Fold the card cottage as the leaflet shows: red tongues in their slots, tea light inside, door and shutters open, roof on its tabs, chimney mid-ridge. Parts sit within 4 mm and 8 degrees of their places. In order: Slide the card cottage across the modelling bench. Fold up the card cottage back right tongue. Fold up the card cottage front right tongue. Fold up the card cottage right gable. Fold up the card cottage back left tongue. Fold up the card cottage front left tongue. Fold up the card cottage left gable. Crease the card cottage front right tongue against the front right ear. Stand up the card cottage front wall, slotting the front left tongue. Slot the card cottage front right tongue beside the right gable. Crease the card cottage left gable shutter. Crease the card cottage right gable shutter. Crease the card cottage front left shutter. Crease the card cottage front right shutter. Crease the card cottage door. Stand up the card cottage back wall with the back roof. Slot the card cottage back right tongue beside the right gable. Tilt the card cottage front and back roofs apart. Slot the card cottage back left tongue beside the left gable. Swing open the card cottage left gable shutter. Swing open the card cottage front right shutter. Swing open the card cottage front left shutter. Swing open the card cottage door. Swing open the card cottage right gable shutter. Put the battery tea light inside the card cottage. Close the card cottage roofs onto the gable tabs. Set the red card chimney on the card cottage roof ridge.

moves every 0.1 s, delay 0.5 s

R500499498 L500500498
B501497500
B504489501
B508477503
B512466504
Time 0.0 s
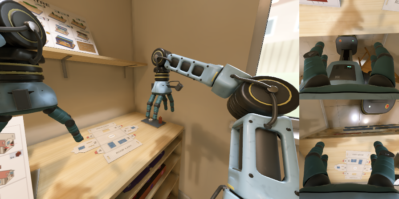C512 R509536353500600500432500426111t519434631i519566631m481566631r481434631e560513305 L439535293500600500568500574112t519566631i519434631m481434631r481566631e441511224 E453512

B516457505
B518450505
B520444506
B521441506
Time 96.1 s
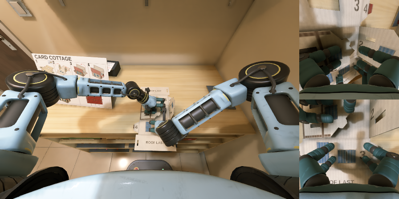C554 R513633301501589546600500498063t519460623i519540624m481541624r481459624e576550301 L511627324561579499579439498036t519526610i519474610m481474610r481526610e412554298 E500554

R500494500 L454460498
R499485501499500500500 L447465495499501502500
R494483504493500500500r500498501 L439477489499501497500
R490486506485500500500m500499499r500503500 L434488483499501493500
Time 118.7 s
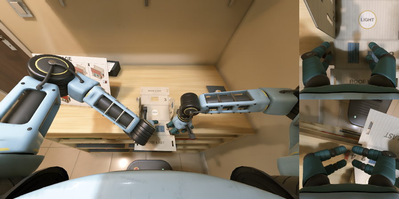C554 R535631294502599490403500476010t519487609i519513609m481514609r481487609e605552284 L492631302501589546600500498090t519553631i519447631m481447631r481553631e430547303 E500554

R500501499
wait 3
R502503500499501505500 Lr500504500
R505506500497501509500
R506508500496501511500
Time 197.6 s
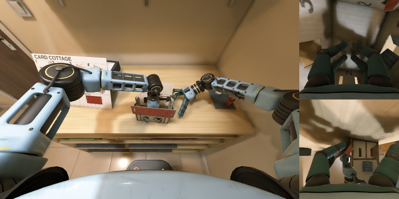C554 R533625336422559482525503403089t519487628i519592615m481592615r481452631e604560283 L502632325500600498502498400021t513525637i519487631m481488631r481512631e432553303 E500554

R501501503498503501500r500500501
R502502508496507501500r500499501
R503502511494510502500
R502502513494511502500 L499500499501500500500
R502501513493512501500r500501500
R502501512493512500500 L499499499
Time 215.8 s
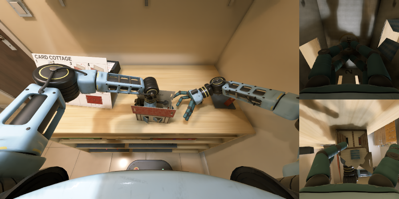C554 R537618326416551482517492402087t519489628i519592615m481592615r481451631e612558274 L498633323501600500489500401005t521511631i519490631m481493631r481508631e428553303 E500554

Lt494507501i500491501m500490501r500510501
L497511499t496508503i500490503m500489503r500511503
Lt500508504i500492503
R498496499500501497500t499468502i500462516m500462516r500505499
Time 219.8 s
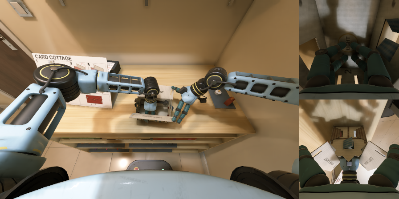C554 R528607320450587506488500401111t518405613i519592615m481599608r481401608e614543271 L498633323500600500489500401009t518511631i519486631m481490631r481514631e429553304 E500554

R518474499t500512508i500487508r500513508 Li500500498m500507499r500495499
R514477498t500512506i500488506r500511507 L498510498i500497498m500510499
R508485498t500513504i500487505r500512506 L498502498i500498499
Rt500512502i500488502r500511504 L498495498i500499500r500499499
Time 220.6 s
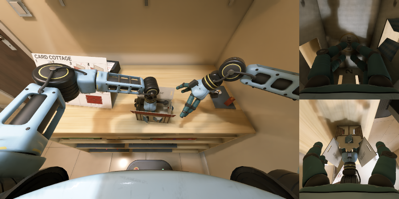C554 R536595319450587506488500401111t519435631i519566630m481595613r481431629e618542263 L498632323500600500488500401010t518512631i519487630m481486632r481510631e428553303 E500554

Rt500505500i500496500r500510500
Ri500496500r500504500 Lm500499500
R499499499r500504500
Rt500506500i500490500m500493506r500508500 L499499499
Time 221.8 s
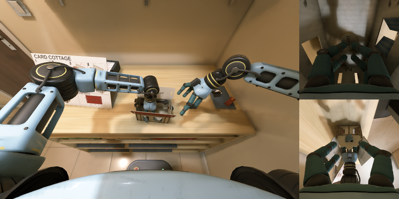C554 R536594318450587506488500401064t519458631i519539632m481581623r481461631e618542262 L498631322500600500489500401009t518513632i519488631m481488631r481512631e428552302 E500554

Rm500489501 L499437499
R499499499501499499500m500487500 L498434499
R498498499502495498500m500488500 L494433499500499500500
R497496498504489496500m500488500 L485438500499498500500
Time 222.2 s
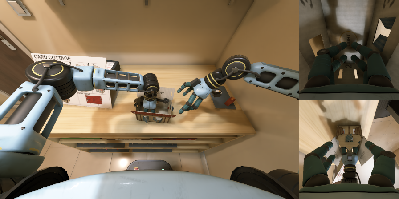C554 R536594318450587506488500401074t519454631i519545631m481568630r481455631e618542262 L498624322500600500489500401009t518513632i519488631m481488631r481512631e426548302 E500554

R496494498505484494500t500510500i500485500m500487502r500516500 L466454503499495500500
R495492498507481493500t499500500i500501500m500495500r500500501 L449472506498493499500
R494491498507479492500t500499500i500502500r500498500 L436486507498490499500e450496480
R494491498508478492500 L433494507498489499500e448500476
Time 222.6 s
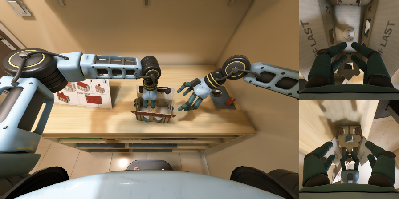C554 R536594318451587505490501401074t519454631i519545631m481554631r481455631e618542262 L497603322500600500489500401009t518513632i519488631m481488631r481512631e424539301 E500554

R495491498507478492500 L439499505498485499500e454502476
R496492498508478492500t500499500 L449502504497481499500
R496492498507478492500 L460505502497478498500
R496492498507478492500 L469507501496477498500
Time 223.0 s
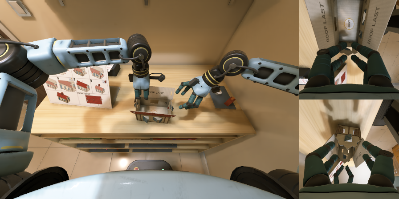C554 R535592318456590502510507401068t518457631i519542631m481544632r481459632e616540265 L484591324501600499496499400009t518513632i519488631m481488631r481512631e412535296 E500554

R495491498507478492500 L475507500497476498500
R495492497508478492500 L479507499497476498500
R495492497508478492500 L480507499497476498500
R494492497508478493500 L481508499497476498500
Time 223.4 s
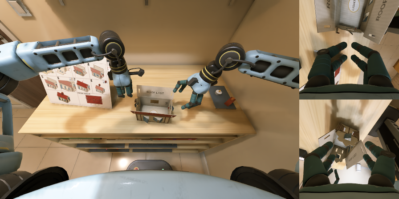C554 R534590317464593500535513407073t519455631i519545631m481545631r481455631e614537270 L467592325504600497515496401009t518513632i519488631m481488631r481512631e398536289 E500554

R492493498507478492500e488489512 L481508499496476498500
R489495499507478492500e485488514 L481508499497476498500
R484498500507478492500 L481508499497476497500
R480500501508478492500 L481508499497476497500
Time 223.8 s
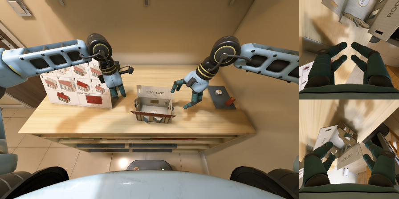C554 R533588317472596500555516418074t519455631i519545631m481545631r481455631e612535272 L460594325507600495537493407009t518513632i519488631m481488631r481512631e393538286 E500554

R474502502508478493500 L482510499497476497500
R470504503508478493500 L484512499497476498500
R466506504507478492500 L486515499497477498500e491503489
R464508505507478492500 L488518500497477498500
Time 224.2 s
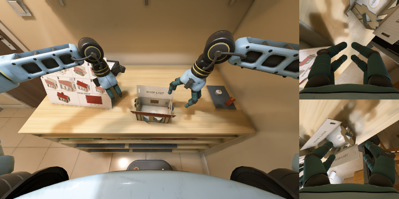C554 R530585317481598502577516439074t519455631i519545631m481545631r481455631e607531277 L453596326512599494563487423009t518513632i519488631m481488631r481512631e387540280 E500554

R462509505508478492500 L490522500497476497500
R462509505508478493500 L492524500497476497500
R462508505508478493500e459493519 L493527500497476497500
R463508504508479493500 L494526501497477498500
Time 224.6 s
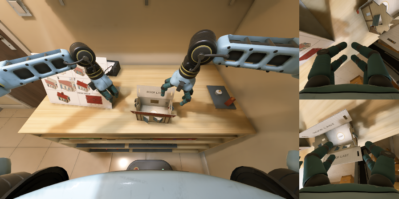C554 R521587318489599507591513461074t519455631i519545631m481545631r481455631e598528285 L448600326517598494581483444009t518513632i519488631m481488631r481512631e384542276 E500554

R467507504507481494500 L496524500497480498500
R473506503506484495500 L497519500498483499500
R483504501 L499512500499489499500
R492502500502495499500
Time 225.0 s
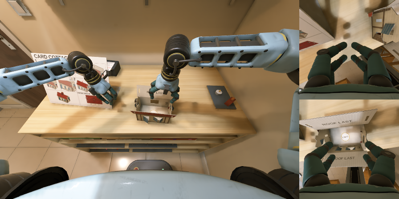C554 R509590320496599513599506486074t519455631i519545631m481545631r481455631e585526293 L445608326522598495592478468009t518513632i519488631m481488631r481512631e381545273 E500554

hold
hold
hold
R501499499
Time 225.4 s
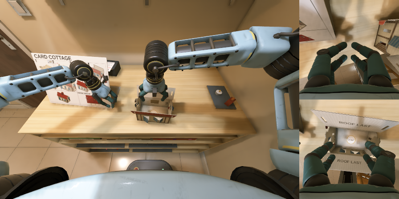C554 R499592322499598519600500505074t519455631i519545631m481545631r481455631e574525296 L444615326524597497596476488009t518513632i519488631m481488631r481512631e381547272 E500554

hold
R503498498
R504498498 L502499498
hold
hold
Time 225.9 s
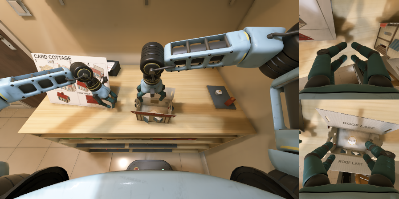C554 R498592322499598520600500506074t519455631i519545631m481545631r481455631e573525297 L444616327524597497596475489009t518513632i519488631m481488631r481512631e381547272 E500554

hold
hold
Lt500506502i500494502m500494502r500506502
Lt500528504i500472504m500472504r500528504
Lt500551499i500445498m500443498r500555498
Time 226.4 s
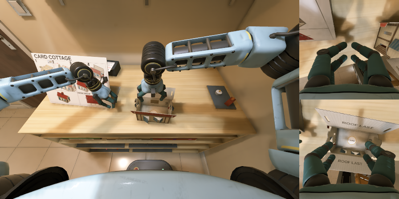C554 R499592322499598520600500506074t519455631i519545631m481545631r481455631e574525296 L444616326524597497596476489009t518513632i519488631m481488631r481512631e381547272 E500554

Lt501564487i500429484m500428483r500570484
Lt501555478i500440477m500443479r500560477
Lt501535480m500464480
hold
Lt500506495
Lt500500499i500499499m500499499r500501499
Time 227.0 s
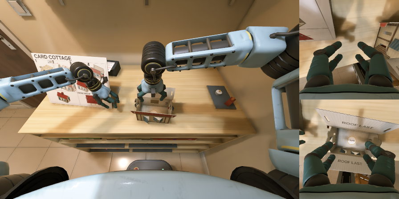C554 R499592322499598520600500506074t519455631i519545631m481545631r481455631e574525296 L444616326524597497596476489077t518548635i519455635m481454635r481545635e381547272 E500554

R501506499 L502501499t500487508i500513508m500513507r500487508
R501517499 L504502497500499500500t500487509m500513508
R500533499 L507504496500498500500t500487508i500513508m500512507r500487508
R500546500501499500500 L508505495t500488508i500511507m500512508r500489507
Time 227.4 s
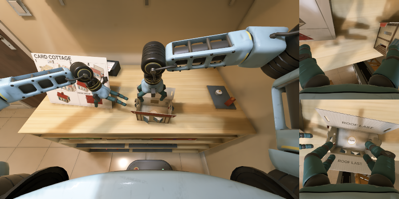C554 R499592322499598520600500506074t519455631i519545631m481545631r481455631e574525296 L444616326524597497596475489112t519593614i519409616m481407614r481591615e381547272 E500554

R499556499 L509505495500498500500t500488507i500513508m500512508r500487508
R498560499 L509505495500498500500t500488506i500512507m500512508r500488507
R497558499 L509505495500498500500t500488504i500512505m500513506r500488505
R497552499 L508505495500498500500t500490502i500512502m500513503r500488502
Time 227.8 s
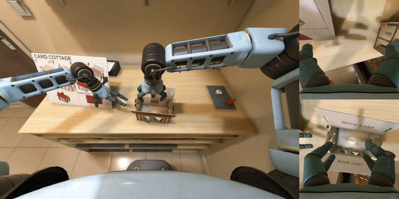C554 R499595322499598520600500506074t519455631i519545631m481545631r481455631e574527297 L445616326524597498596476490112t519582621i519419622m481416620r481582621e381547272 E500554

R497544499e487522506 L508505495500498500500t500487501i500511501m500512502r500489501
R496536499e489516504 L508505495500498500500t500495500i500510500m500512500r500489500
R496528499 L509505496500497500500t500495500i500505500m500506500r500495500
R497520499 L509506497t500498500i500504500m500505500r500496500
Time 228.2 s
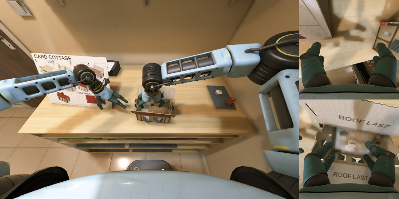C554 R499610322499598520600499507074t519455631i519545631m481545631r481455631e571533300 L447618325524597498597475492112t519569629i519430629m481427627r481570629e381548273 E500554

R498515500 L510506500500497500500t500495500i500505501m500505501r500495501
R499513499 L511508502500496500500t500489501i500515502m500515502r500485502
R499510499 L512508505500496500500t500496501i500506501m500507501r500494501
L512509506500496500500t500503500i500497499m500498499r500503499
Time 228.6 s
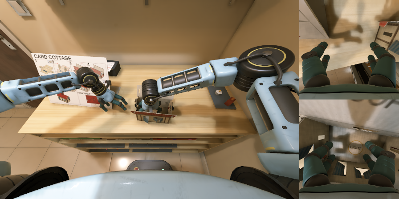C554 R497626322499598520600499507074t519455631i519545631m481545631r481455631e567541302 L449620324524597498597475494097t519556631i519443631m481442631r481557631e382548273 E500554

L509507507t500506499
R501507499 L506505504500498500500
Rr500498501
R501507499t500499499 L501500500
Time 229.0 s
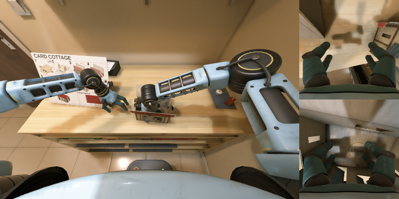C554 R496631322499598520600500507074t519455631i519545631m481545631r481455631e565543303 L453622324525597499597475498080t519548632i519453633m481452632r481547632e384549276 E500554

Rm500499501 Lm500499500
hold
Rr500498501
Rm500500502r500498501
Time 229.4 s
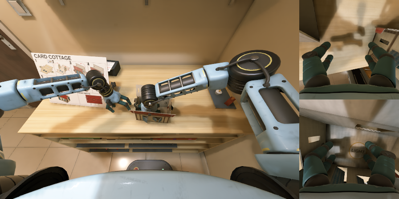C554 R496631323498598520600500507074t519455631i519545631m481546630r481456631e565544303 L455624326524597500597476501089t519553631i519448631m481448631r481552631e385550279 E500554

Rt500498500 L499499501
Le500495501
Rr500497501
hold
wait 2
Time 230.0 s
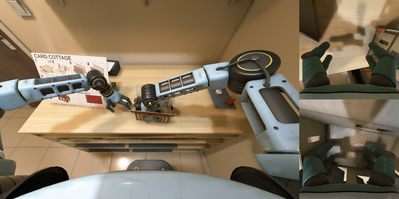C554 R496631323499598520600500507073t519455631i519545631m481545631r481455631e565544303 L455624326524597500597476501090t519553631i519447631m481447631r481553631e385550279 E500554

L502502507
L503504513
Rm500501500 L504505518501500501500
L504505519
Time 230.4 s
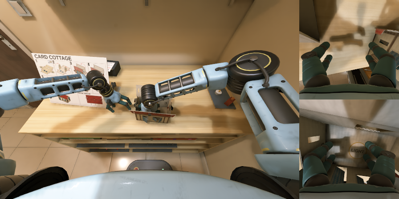C554 R496632323499598520600500507074t519455631i519545631m481545632r481455631e564544303 L455625326524597500597476501090t519553631i519447631m481447631r481553631e386549279 E500554

L504505519
Rr500496500 L505504518501501500500
L505503517500503500500
L505502517500505500500
L506502514500509500500
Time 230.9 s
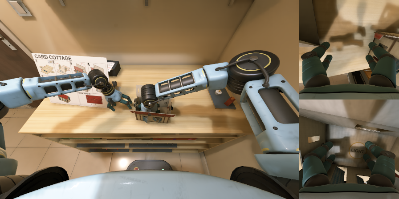C554 R496632323499598520600500507074t519455631i519545631m481545631r481455631e564544303 L456626331524597500597476501090t519553631i519447631m481447631r481553631e388550283 E500554

Rt500499500 L508502512501513500500
L510502510501517500500
L511501508500519500500
L508501504500517500500
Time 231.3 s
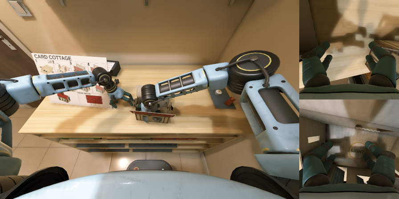C554 R496632323498598520600500507074t519454631i519545631m481545631r481455631e565544303 L457627336524597500597476499090t519553631i519447631m481447631r481553631e392551286 E500554

L504500500500513500500
Rr500495501 L500500495
L498500491
L498500488
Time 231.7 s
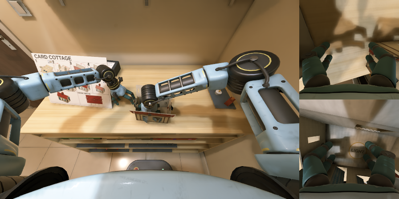C554 R496632323498598520600500507075t519454631i519545631m481545631r481455631e565544303 L460628340523597497596476485090t519553631i519447631m481447631r481553631e397553290 E500554

Rt500500501r500495500 L499500486
L501500487
Rt500501500m500501501 L504500488t499500500
Rm500501501r500494500 L507500490
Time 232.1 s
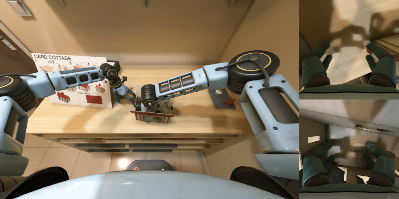C554 R496632323498598520600500507075t519454631i519545631m481545631r481455631e564544303 L461628340523597493593476472090t519553631i519447631m481447631r481553631e398553290 E500554

L508500492
Rt500501500i500496500m500496500r500502500 L508500495t499501500
Rt500505500i500490500m500490500r500509500 L507500497
Rt500504500i500493500m500492500r500507500 L506500498t500502500
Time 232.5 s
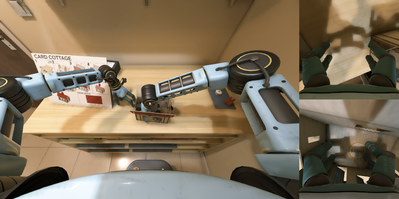C554 R496632323498598520600500507075t519454632i519545631m481546631r481455631e565544303 L461628336523597493593476472090t519553631i519447631m481447631r481553631e396553289 E500554

Ri500497500m500494501r500505501
Rt500499500i500502500m500495501r500503501
Ri500504500m500495501r500502501 Lt500503500
Rt500498500m500496501r500501501
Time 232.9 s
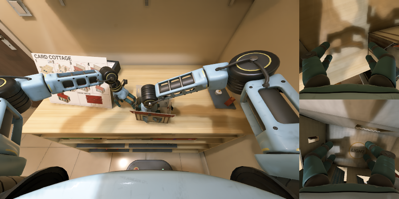C554 R496632323498598520600500507072t519455631i519544631m481546631r481456631e565544303 L463628334523597493593476472089t518552631i519447631m481447631r481553631e396553289 E500554

Rt500498500i500503500m500497501
Rr500500501 Lt500504499
Rt500498500i500502500
Lt500505499
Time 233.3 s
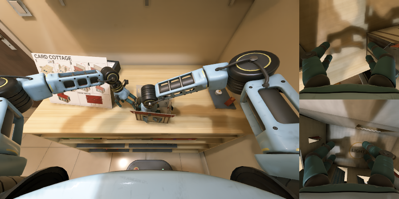C554 R496632323498598520600500507063t519459631i519539631m481546631r481456631e565544303 L464628334523597493593476472088t518551631i519447631m481447631r481553631e397553289 E500554

hold
Ri500501500m500498501 L497499500
Ri500501500 L488498501t500506499
L482495498500499501500
L479490492501497502500t500500499
L481483482501495505500t500497500
L485477472502492508500e483482483
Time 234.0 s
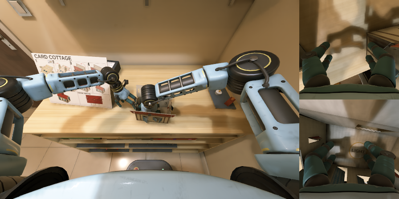C554 R496632323498598520600500507070t519457632i519543631m481546631r481456631e565544303 L464628334523597493593476472089t518552632i519447631m481447631r481553631e396553289 E500554

L489473466501490509500t500498501
L492471463501489510500
L493473465501490509500
L494478470501492508500
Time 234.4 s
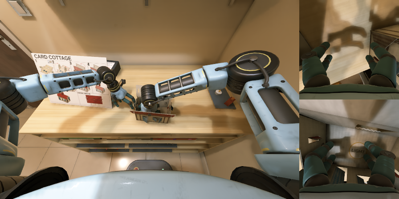C554 R496632323499598520600500507071t519456632i519544631m481546631r481456631e564544303 L459626332522597494594477473093t518556630i519447631m481447631r481553631e392551285 E500554

L496484479500494506500
L498491488
hold
hold
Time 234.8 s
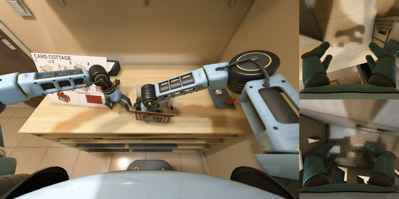C554 R496631323499598520600500507071t519456632i519544631m481546631r481456631e565544303 L455617322513599498598487483091t518554631i519447631m481447631r481553631e386545280 E500554

hold
hold
hold
hold
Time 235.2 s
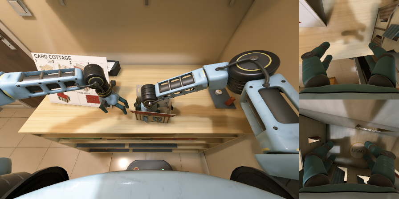C554 R496631323498598520600500507071t519456632i519544631m481546631r481456631e565544303 L453612316507600500599493489090t518553631i519447631m481447631r481553631e385543278 E500554

L501500499
hold
hold
L501500500
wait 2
Lt500507501i500513501m500513501r500486501
Lr500484501
Lt500508500m500512500r500484501
Lt500507499i500508499m500508499r500484500
Li500505499r500485499
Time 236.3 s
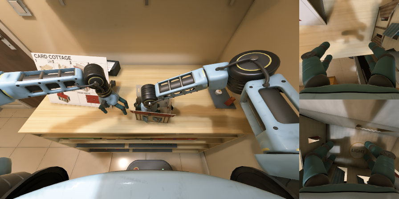C554 R496631323499598520600500507071t519456632i519544631m481546631r481456631e565544303 L453612315507600499599493490090t518553631i519447631m481447631r481553631e385543278 E500554

Lr500486499
hold
hold
hold
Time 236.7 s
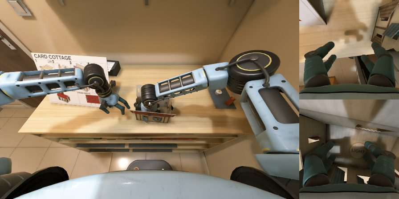C554 R496631323499598520600500507071t519456632i519544631m481546631r481456631e565544303 L453612315507600499599493490087t518563632i519459632m481460631r481536632e385543278 E500554

L509500500
L517500501500501500500
L520500505
L516500510
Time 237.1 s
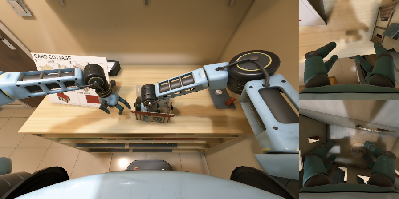C554 R496631323499598520600500507071t519456632i519544631m481546631r481456631e565544303 L453612315507600499599493490088t518566631i519462631m481462631r481523631e385543278 E500554

L508500514
L503500515
L499502515
L497505516t501501500
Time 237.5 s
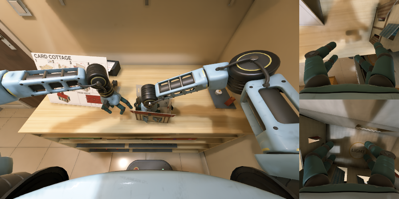C554 R496631323498598520600500507071t519456632i519544631m481546631r481456631e565544303 L456612316507600499599493489088t518566631i519462631m481462631r481523631e386543280 E500554

L497508515
L498509515t502501499
L500508515
L502507515t501499500
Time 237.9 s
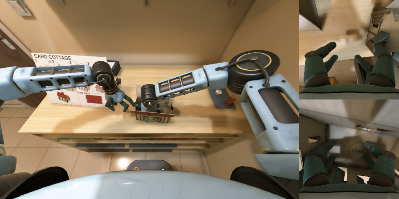C554 R496631323499598520600500507071t519456632i519544631m481546631r481456631e565544303 L459612320507600499599493488087t518566631i519462631m481462631r481523631e390543284 E500554

L504505516t500498501
L506503516t499497501e509498508
L507501514t498498501
L507500512
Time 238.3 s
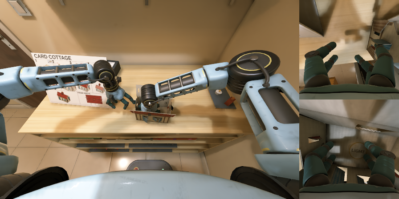C554 R496631323499598520600500507071t519456632i519544631m481546631r481456631e565544303 L458615325507600499599493488089t519567630i519462631m481462631r481523631e392544285 E500554

Lt498502500
L503499504t499504499
Lt501506498
L500499501t502506497
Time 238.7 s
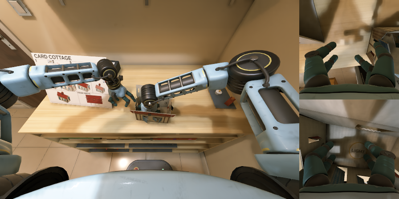C554 R496632323499598520600500507071t519456632i519544631m481546631r481456631e565544303 L459616330507600499599493489086t519564632i519462631m481462631r481523631e395545288 E500554

L494500501t504507497
L487499502t504506497
L479497500
L474494494t502503498
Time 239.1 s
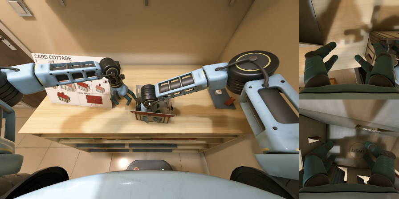C554 R496632323499598520600500507071t519456632i519544631m481546631r481456631e564544303 L461616332507600499599493489087t517565632i519462631m481462631r481523631e396545289 E500554

L479492477
L487492459500499500500
L495500445500497501500
L500510439500493503500
